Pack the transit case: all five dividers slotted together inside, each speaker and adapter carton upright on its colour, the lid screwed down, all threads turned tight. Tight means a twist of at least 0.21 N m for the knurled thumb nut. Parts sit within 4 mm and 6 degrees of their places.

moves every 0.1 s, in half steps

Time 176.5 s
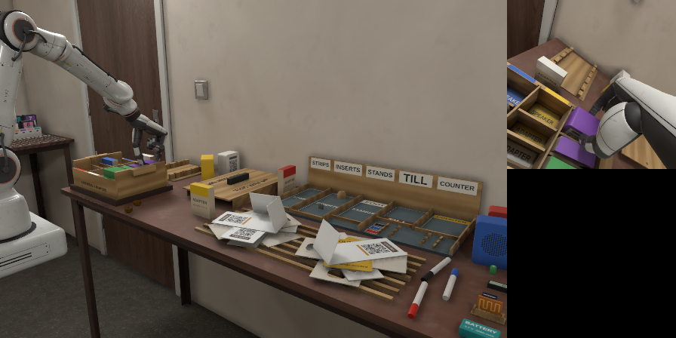C514 R392587629496600497565505576029t521532676i521601678m509563589r486561580l469559572e341474517

Ri500501500
R500498498t500499500i500502500
R500488498t500499500i500502500
R500474498t500499500
R500464498t500499500
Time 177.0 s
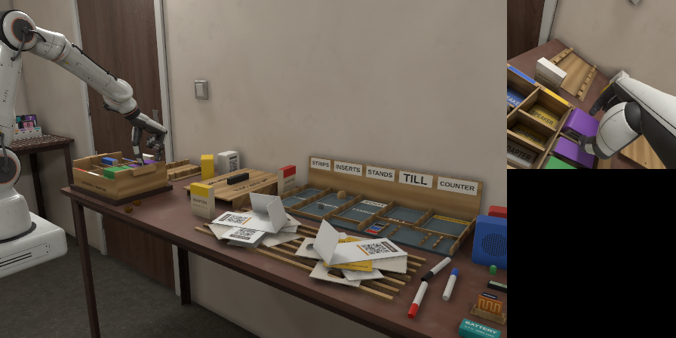C514 R392584629496600497565505576033t520529677i521604678m509563589r486561580l469559572e341473516

R500466498
R500478498m500499507r500500504l501498505
Rm500498510r500498505l500498505
Rt501500500m500498511r501497510l500497508
Rm500500508r500498507l500499505
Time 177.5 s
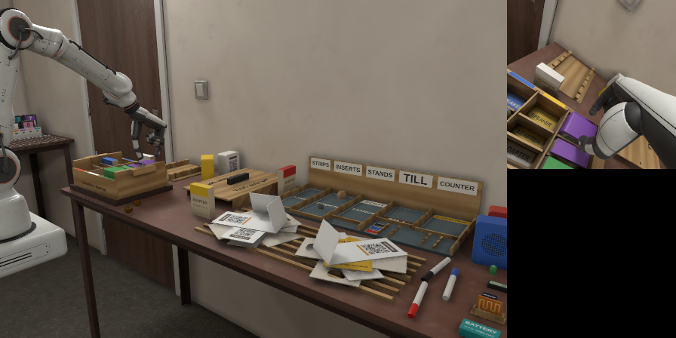C514 R392580629496600497565505576032t521529677i521604678m509561599r486558586l469557578e340473514

R502496494t501503500i500496500m499501506r500499508l501499507
R508486486t500505500i500494500
R520478474t500505500i500494500
R538482452502498498500t500501500i500498500m500500501
R556492430504498498500t500504499i500495499m500500499r500500499l501500499
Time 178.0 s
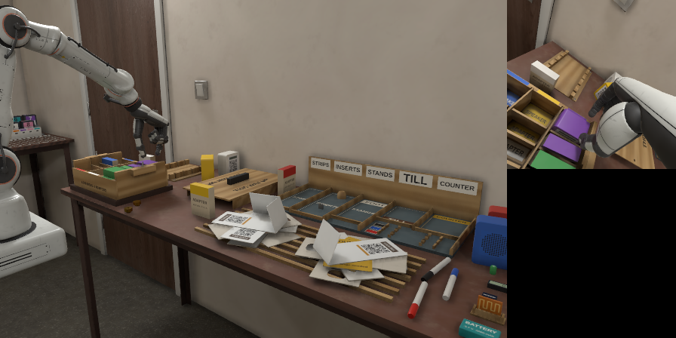C514 R397577623497600497564504576025t521534677i522599678m509562605r486557594l470555585e340472510

R564498418504500498500t500501500i500498500m500500501r499500500l501500500
R566500416504500496500t500503499i500496499m501500500r500500499
R568500414t500507499i500492498m500500497r500500497l500501497
R570498414502500496500t500500501i500501500m500500501r500500501l500500501
R566498416502500496500t500498501r500500501l500500501
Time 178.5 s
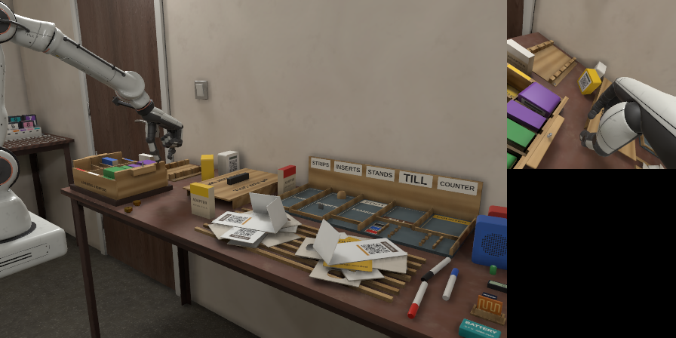C514 R415577601499600501564500577016t522539676i522592677m509561603r486557592l470556583e338469499

R568500414502498496500i499505501
R568500416502498496500
R568500416
R568498416500500496500
R568500416502498496500
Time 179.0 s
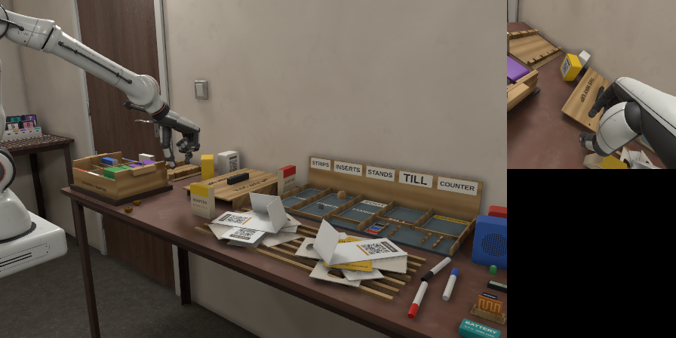C514 R435577578502600504563496577022t521536677i521597678m509561606r486557594l470556585e339469495

R566500416502498496500
R566500416502500496500
R562502422500500496500
R556510430500500496500
R538522452
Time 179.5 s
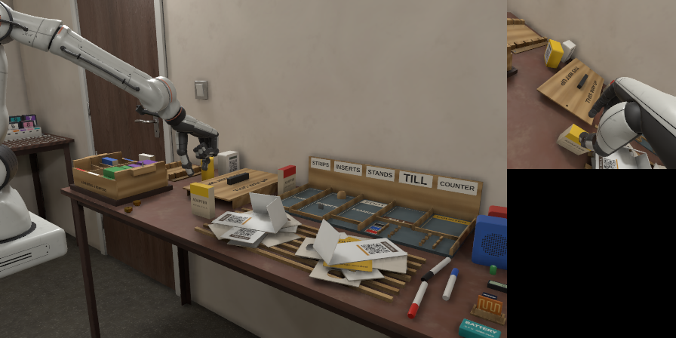C514 R453578557505600507562491578022t521536677i521597678m509561606r486557594l470556585e345470494

R516530478
R504522494
hold
hold
hold
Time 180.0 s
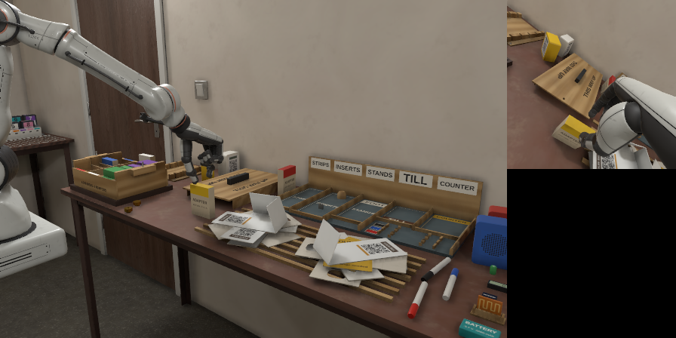C514 R455582554505600507562492578022t521536677i521597678m509561606r486557594l470556585e348471494

hold
hold
R498498502
hold
hold
hold
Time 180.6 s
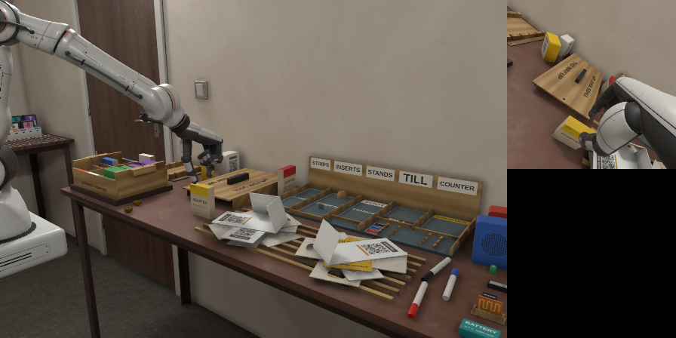C514 R455582554505600507562492578022t521536677i521597678m509561606r486557594l470556585e348471494

R498514500
R496530500
R496538500500498500500
R498530500
R498518498
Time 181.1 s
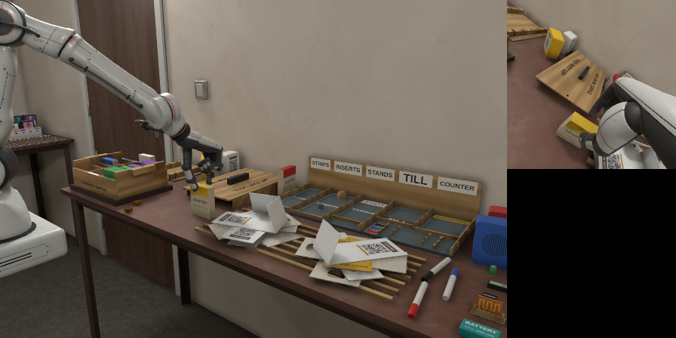C514 R454589555505600507562492578022t521536677i521597678m509561606r486557594l470556585e352472495

hold
hold
hold
R500500500t500504500i500498500
R500502500500500498500t500506500i500495500
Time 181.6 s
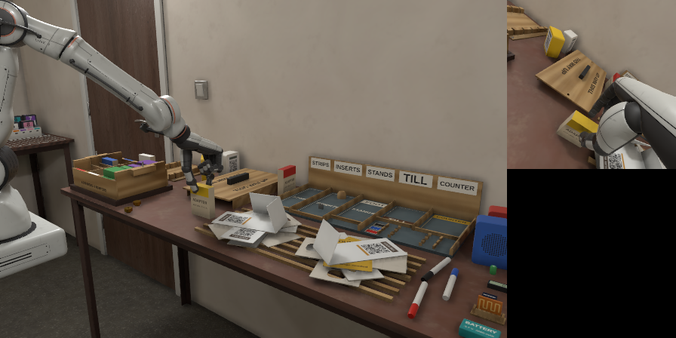C514 R455590555505600507562491578019t522538677i522596678m509561606r486557594l470556585e352472495

hold
Rt500505500i500495500
Rt500504500i500495500
Rt500504500i500495500
Rt499504500i500495500
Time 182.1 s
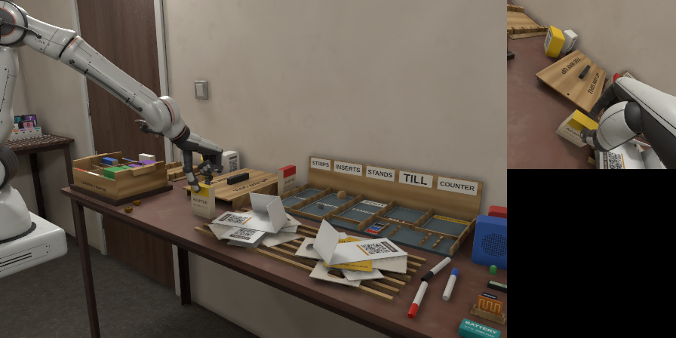C514 R455590555506600507562491578010t522545677i522590678m509561606r486557594l470556585e352472495

Rt500501499i500498499m500500499
Rt501505498i501495498m500500497r500500498l500500498
Rt501509497i501492497m500499495r500500496l501500496
R498496498t501510498i501491498m500500495r500500496l501501496
R498478498i501492498m500500495r500500496l501501496
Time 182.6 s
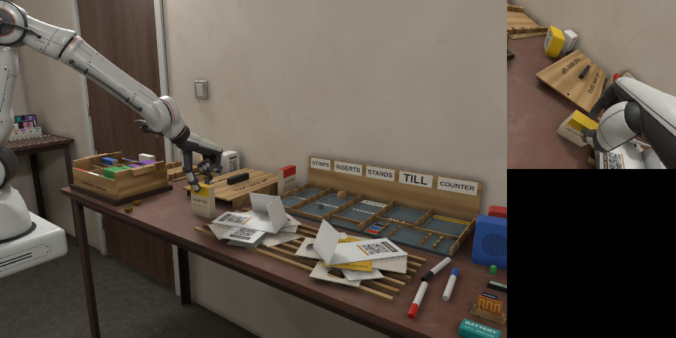C514 R454590554506600507562491578008t522545676i522588678m509562601r486557590l470556580e352472495

R498454500m500500495r500500496l501501497
R496426502m500500496r500501496l501501497
R490408506m500500496r500501496l500501497
R480398516m500500496r500501496l500501497
R468400526m500500496r499501496l500501497
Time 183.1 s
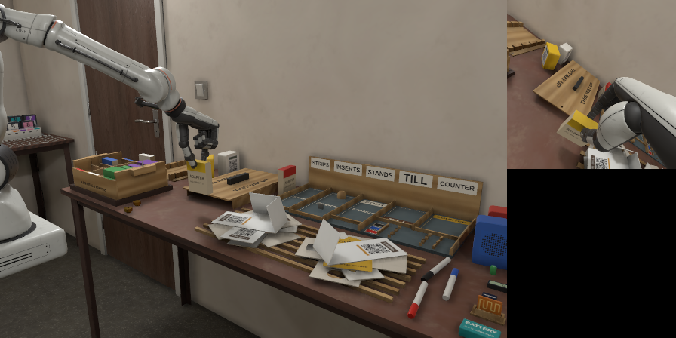C514 R452568557506600507562491578008t522545677i522588678m509562594r486558583l470558575e341469492

R454410538m500501496r499501497l500501497
R442424548500500502500
R432442560m500502498r500502498
R426458566
R420476568
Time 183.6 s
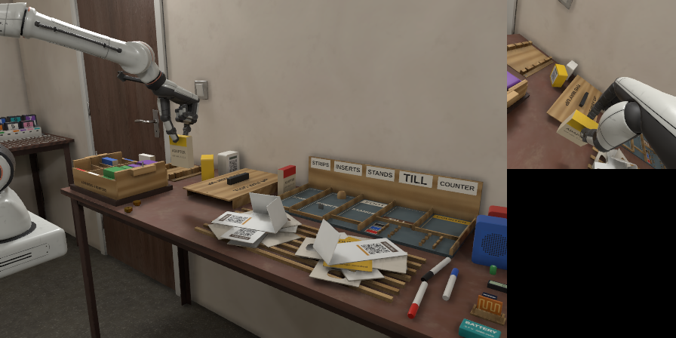C514 R434551572506600506562491578009t522545677i522588678m510564590r486560580l469559573e328468488

R418488570502502500500
R420496570
R418498570502500502500
R420498570
R420498570
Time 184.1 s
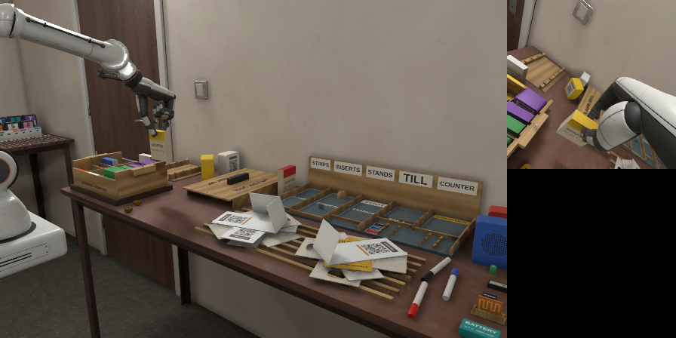C514 R412550592507600506563491577009t522545677i522588678m510564590r486560580l469559573e324469483

R420498570
R418498570502502502500
R418498570
R418498570
R418500570
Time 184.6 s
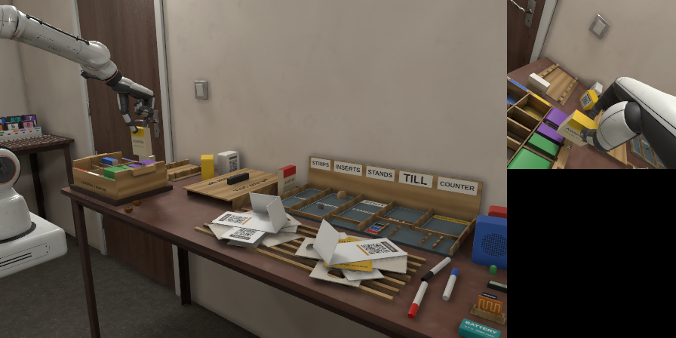C514 R389550611507600506564491577009t522545677i522588678m510564590r486560580l469559573e327468484

R420500568
R420498570
R420498570502500502500
R424506564
R434514556
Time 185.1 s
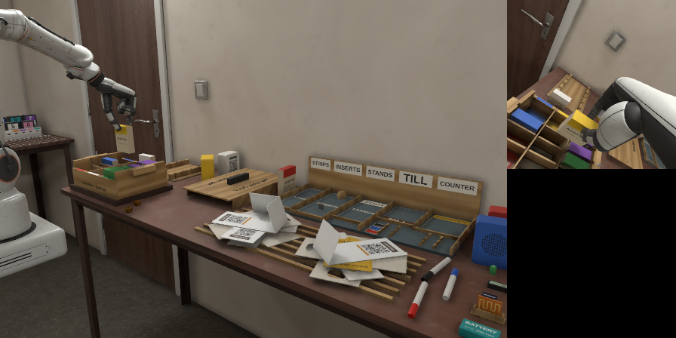C514 R368552630507600506564491576009t522545677i522588678m510564590r486560580l469559573e330469496

R460524534
R484532512
R498522500
R502506498502500502500
hold
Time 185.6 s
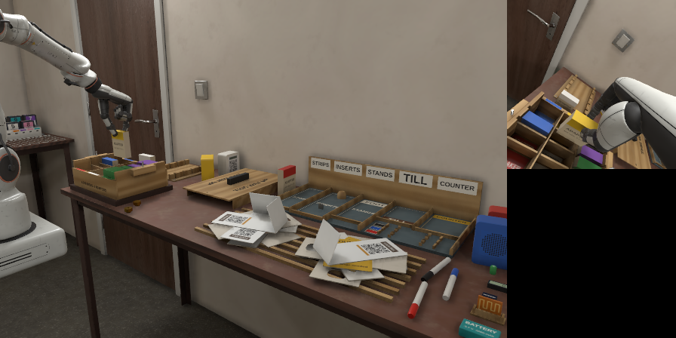C514 R364557634506600507564491576009t522545677i522588678m510564590r486560580l469559573e331469501

hold
hold
hold
R502496494
hold
hold
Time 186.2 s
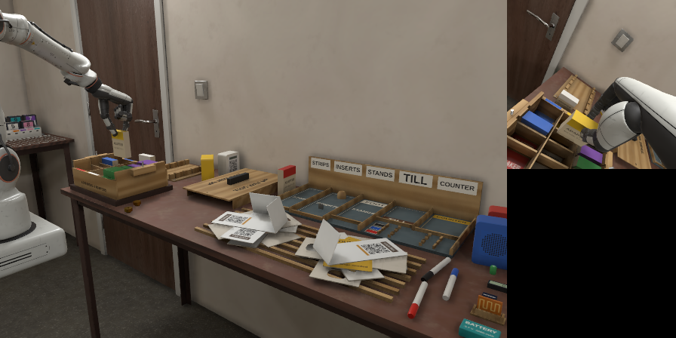C514 R364557633506600507564491576009t522545677i522588678m510564590r486560580l469559573e331469500

R502498498
hold
R502500498
R500512498498500502500
R500528498
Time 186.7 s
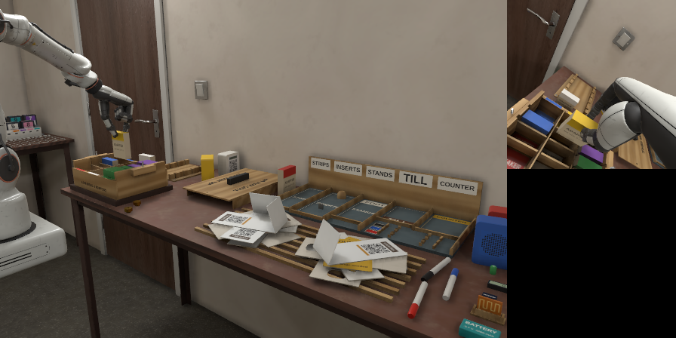C514 R364559633505600506564492576009t522546677i522588678m510564590r486560580l469559573e331469501

R500548498
R500562498
R500570498500500500500
R500570498
R500566498
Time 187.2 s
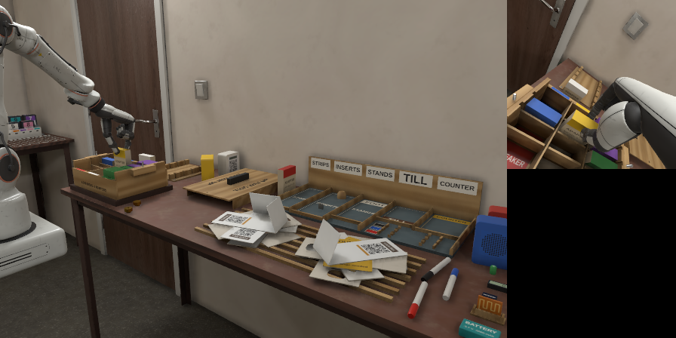C514 R364577634505600505564493576009t522546677i522588678m510564590r486560580l469559573e332470507

R502556498
R502544498
R500530496
R500524496
R500518498
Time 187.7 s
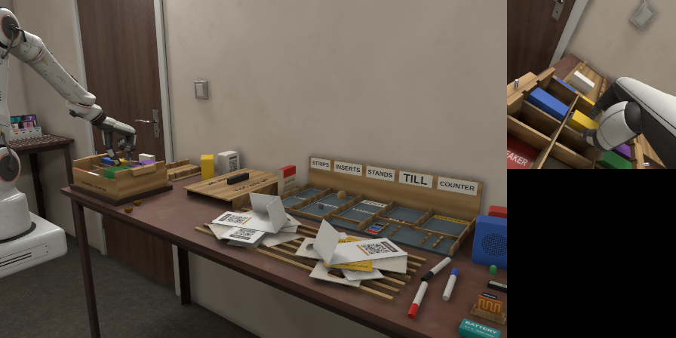C514 R364588634505600506564493576009t522546677i522588678m510564590r486560580l469559573e332472513

R500510498
R500502496
hold
hold
R502496498t501507498i501494499
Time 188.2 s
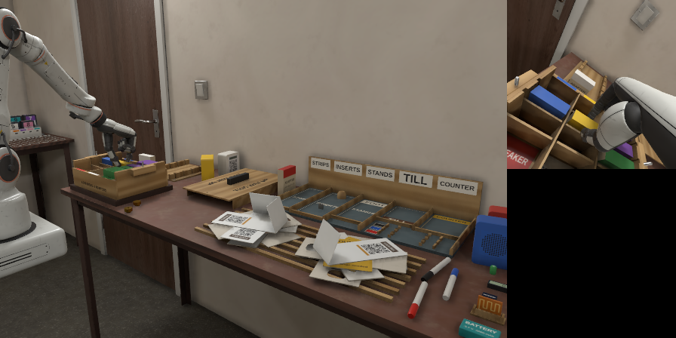C514 R364589633505600506564492576009t522545677i522588678m510564590r486560580l469559573e332472514

Rt500502499i500498499
Rt500499500i500501500
R500496498t500499500
R500486498t500498500i500501500
R500474498t500499500i500501500
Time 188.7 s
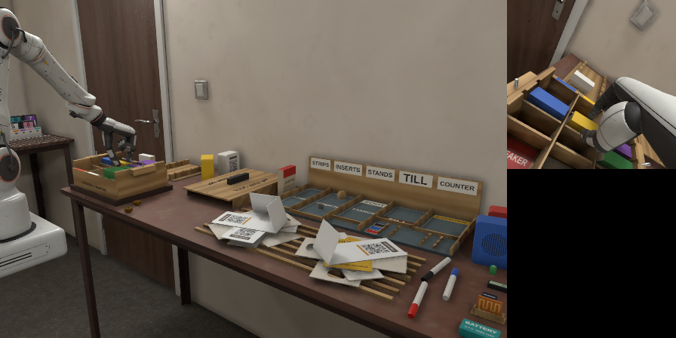C514 R364587634505600506564492576013t521543677i522590678m510564590r486560580l469559573e332472513

R500468496
R500470496t500499500m500500503r500498503l501498503
R500478498m500498509r500499505l500499505
Ri499500500m499499506r500499505l500499504
Rm499497507r500499509l501498507
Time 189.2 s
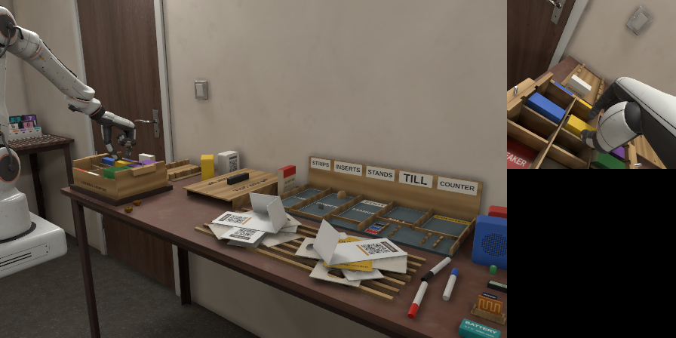C514 R364582633505600506564492576013t521542677i522591678m509562597r486559586l469557577e332471510

R502500498m500498506r500499507l501498506
Rr500499506l501499505
Rm500500503
R504492504t500494500i500505500m499501503l500500502
R508480518i500506500l500500501
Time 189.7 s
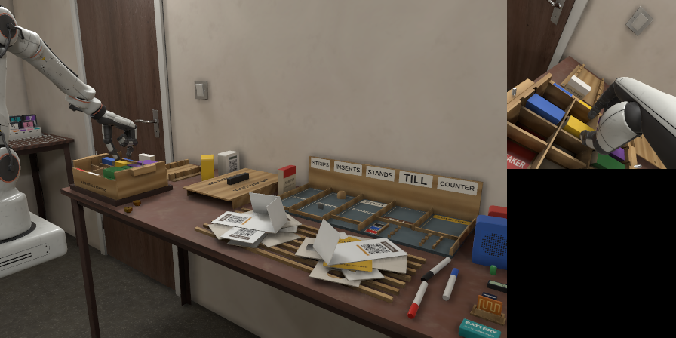C514 R365581635505600506564492576017t521539677i522594678m509561604r486557593l470555584e332471511

R516480544t500495500m500501502r500500501
R526488572m500501501
R534496594500498500500
R536498602
R536498600
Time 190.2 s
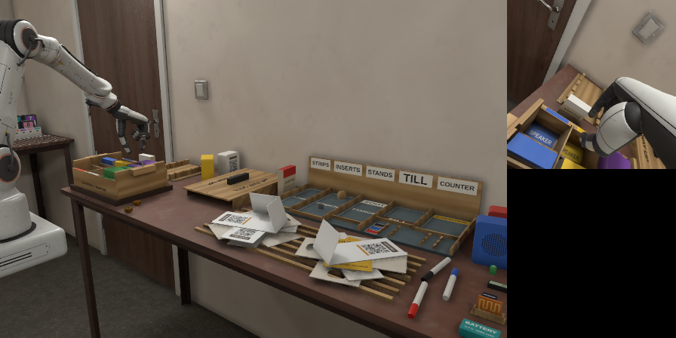C514 R372579657504600504563494577022t521536677i522597678m509562605r486557594l470556585e336478528

R536496598504500498500
R530502580
R520514548
R510514522506498498500
R504506506
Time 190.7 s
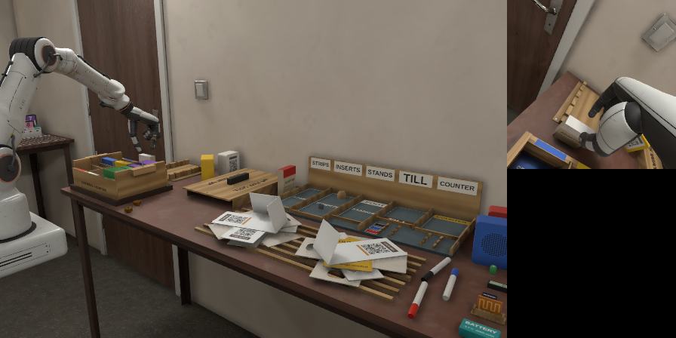C514 R377582673505600506563492578022t521536677i522597678m509562605r486557594l470556585e340488543

hold
hold
R500496498
hold
hold
R500496498
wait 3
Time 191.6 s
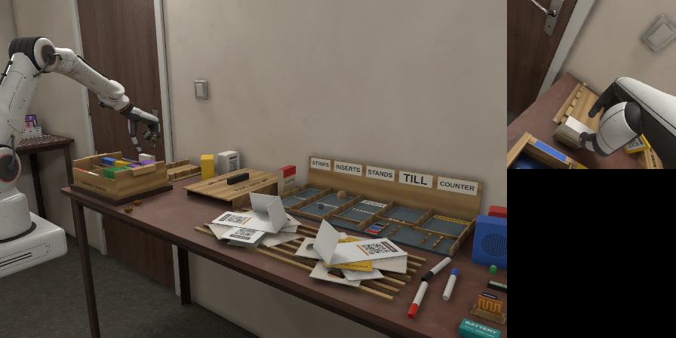C514 R377582673505600507563491577022t521536677i522597678m509562605r486557594l470556585e340487543

R498512498
R498528498
R498534498
R500526498
R500516496
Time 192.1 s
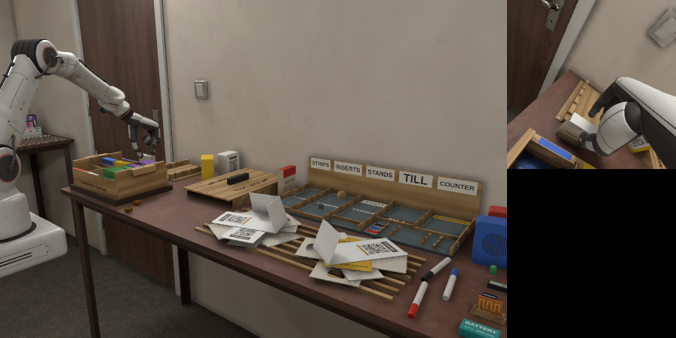C514 R377588673505600507563491578022t521536677i522597678m509562605r486557594l470556585e340489545

hold
hold
hold
R500500498t500503500i500497500
R500502498498500498500t500505500i500495500
Rt500505500i500495500
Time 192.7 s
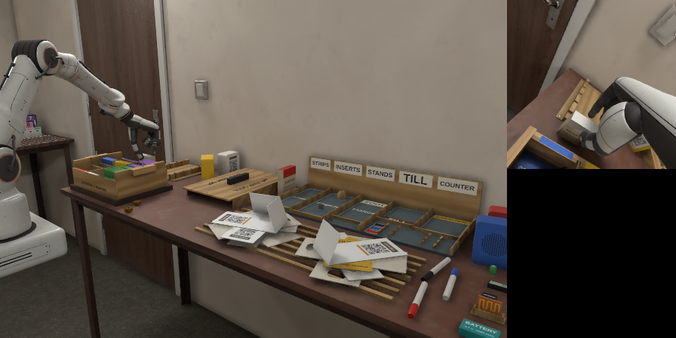C514 R377590673506600506563492578018t521539677i522595678m509562605r486557594l470556585e340490545

Rt500504500i500494500
Rt500504500i500494500
Rt500504500i500494500
Rt500504500i500494500
Rt500501499i500497499
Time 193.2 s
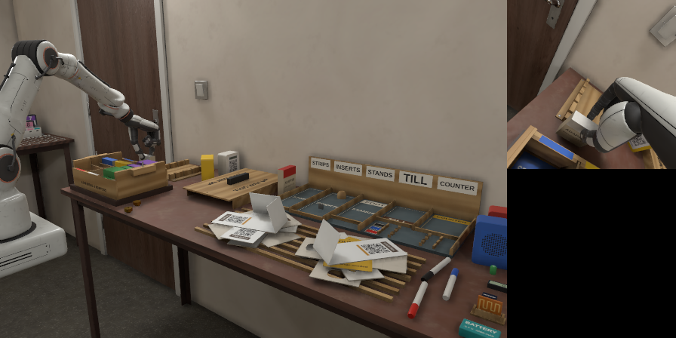C514 R377590673506600506562492578010t521543677i522588679m509562605r486557594l470556585e340490545

Rt501505499i501494498m500500498r500500498l501500498
Rt501510497i502491497m500499495r500500496l501501496
R500494498m500500495r500500496
R500478496t501511497i501490497m500500495r500500496l501501496
R500458496m500500496r500500496l501501497
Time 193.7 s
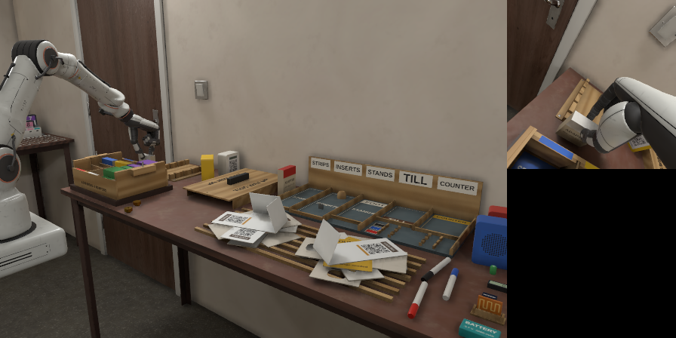C514 R377588673506600506563492578009t522544676i523586678m509562600r486557589l470557580e340489545

R498432496m500500496r500500496l500501497
R496416494m500500496r499501496l500500497
R488404490m500500496r499501496l500501497
R476408482m500500496r500501496l500501497
R462412474m500500496r500501497l500501497
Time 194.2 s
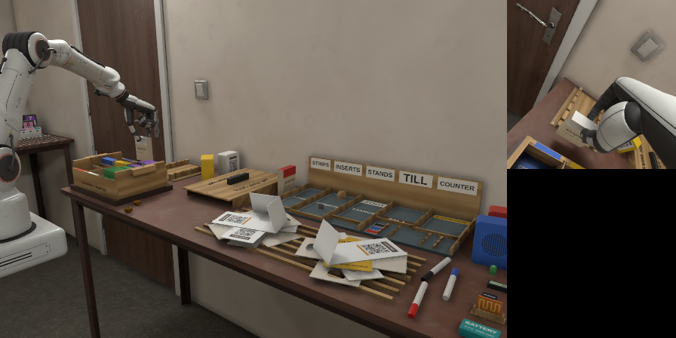C514 R374567671506600506563491577009t522544676i522586678m509562593r486558583l469558575e337484538

R448422466500502500500
R434440456m500501497r499502498l500501498
R426458452500500502500
R426474452
R430486454m500501499r500502499
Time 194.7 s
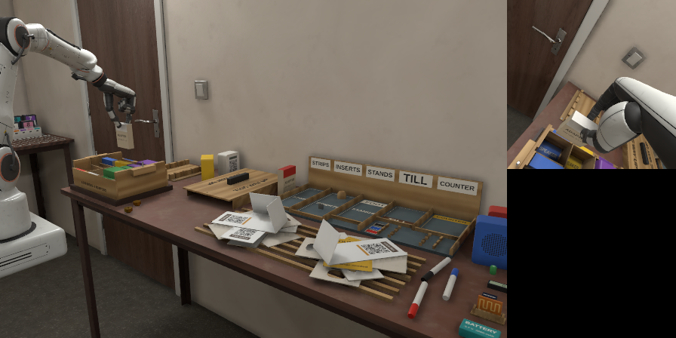C514 R357552661506600508563490577009t522544676i522586678m509563589r486560580l469560572e331476524

R446496464498502502500
R464498474
R482500486
hold
hold
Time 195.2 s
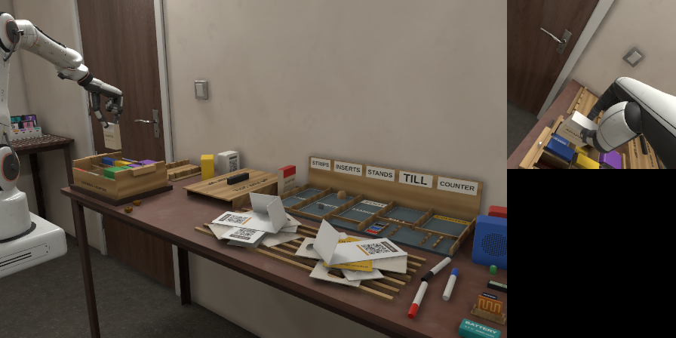C514 R348552655506600507564491576010t522544676i522586678m509564589r486561579l469560572e329474519

hold
hold
hold
R500498496
hold
R500498496
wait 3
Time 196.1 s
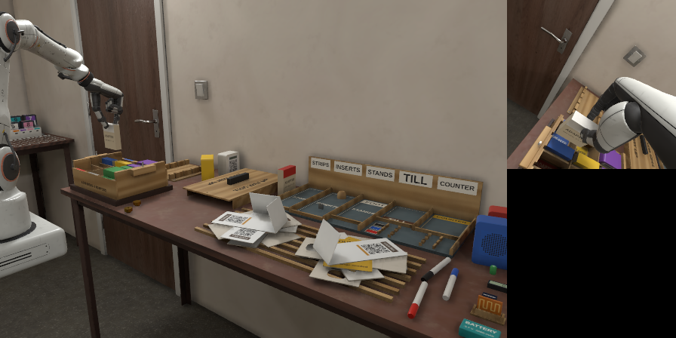C514 R348552655505600507564491576010t522544676i522586678m509564589r486561579l469560572e329474519

R502494498
R502484498e500486500
R500468496e500468500
R500454496e500458500
R500446496e500458500
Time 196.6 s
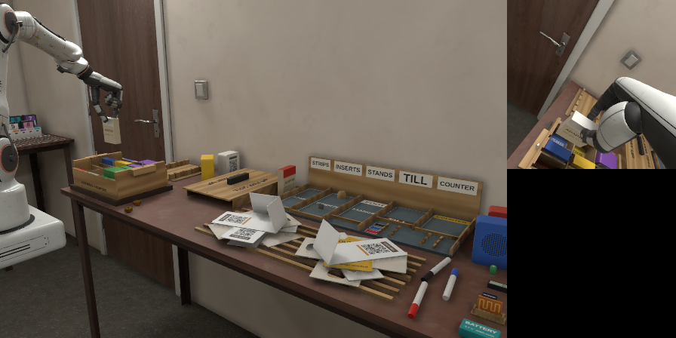C514 R348544655505600507564491576010t522544676i522586678m509564589r486561579l469560572e329468519

R500448498e500460500
R500454498e500460500
R500460496e500460502
R500458496e500458500
R500456496e500458500
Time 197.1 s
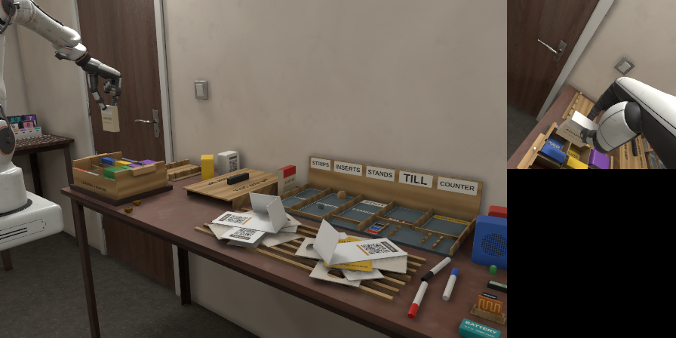C514 R348532655505600507564491576010t522544676i522586678m509564589r486561579l469560572e329457519

R500456496e500460502
R502460498e500460502
R502468498e500460504
R500484496e500474502
hold
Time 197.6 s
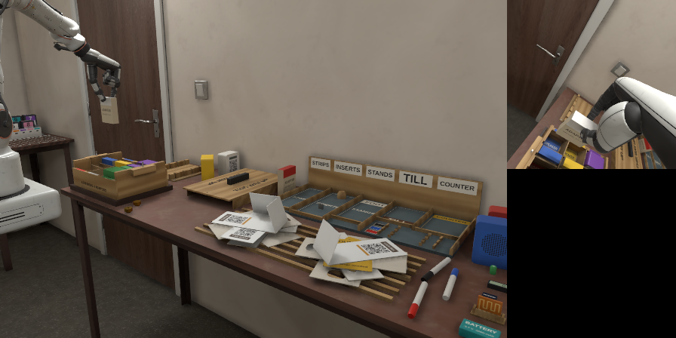C514 R348525655505600506564492576010t522544676i522586678m509564589r486561579l469560572e329447519

hold
hold
hold
hold
B503495500
